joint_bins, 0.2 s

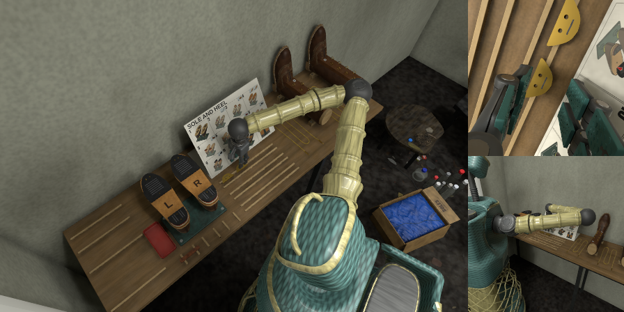R joints 133 76 44 130 -85 -80 -30, 535 -382 78, 1 1 -100, 98 -19 1, 42. Torso joints 613. Base. Camera 125 256 1299, 30 -44 -84, -85 -53 -3

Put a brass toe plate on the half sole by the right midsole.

119 134 130 130 119 131 143 97 129 128 128 128
